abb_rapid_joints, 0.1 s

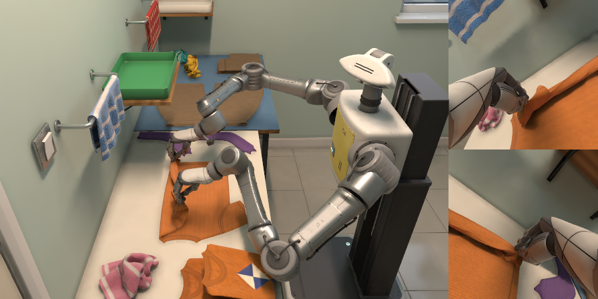R joints 75 54 -69 99 -144 63 -107, 739 -153 48, 32 1 -95, 95 1 32, 0, tips 19 54 130, 29 58 135, 5 58 136, -11 52 131. L joints 48 37 -45 121 12 -95 66, 678 137 92, 33 2 -94, -94 -5 -33, 0, tips 20 -58 129, 23 -65 137, 6 -49 130, -11 -54 131. Torso joints 556. Base. Camera 536 1149 984, 0 -82 -57, -100 0 -1
T_ROB_R: MoveAbsJ [75.0,54.4,-69.3,98.8,-143.9,63.4,-107.1], vmax, fine, tool0;
T_ROB_R: g_MoveTo 0.0;
T_ROB_R: Set_thumb [19.4,53.7,130.4];
T_ROB_R: Set_index [29.0,57.6,135.4];
T_ROB_R: Set_middle [5.4,57.9,135.6];
T_ROB_R: Set_ring [-10.9,52.3,131.3];
T_ROB_L: MoveAbsJ [47.9,37.3,-44.6,120.6,12.2,-94.6,65.6], vmax, fine, tool0;
T_ROB_L: g_MoveTo 0.0;
T_ROB_L: Set_thumb [20.3,-58.5,128.7];
T_ROB_L: Set_index [22.7,-65.2,137.0];
T_ROB_L: Set_middle [5.8,-49.3,130.3];
T_ROB_L: Set_ring [-11.1,-53.7,131.3];
Set_torso [555.6];
Set_base [0.0,0.0,0.0];

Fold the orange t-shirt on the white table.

T_ROB_R: MoveAbsJ [74.6,54.6,-69.4,99.7,-145.2,63.5,-106.1], vmax, fine, tool0;
T_ROB_R: Set_thumb [21.4,77.5,117.1];
T_ROB_R: Set_index [20.3,37.2,125.0];
T_ROB_R: Set_middle [5.7,46.6,129.2];
T_ROB_R: Set_ring [-10.9,52.7,131.3];
T_ROB_L: MoveAbsJ [47.9,37.2,-44.5,120.5,12.3,-94.7,65.5], vmax, fine, tool0;
T_ROB_L: Set_thumb [22.1,-78.4,116.1];
T_ROB_L: Set_index [21.2,-38.3,125.2];
T_ROB_L: Set_middle [5.6,-49.1,130.0];
T_ROB_L: Set_ring [-11.4,-54.3,131.2];
Set_base [0.0,-0.3,0.0];
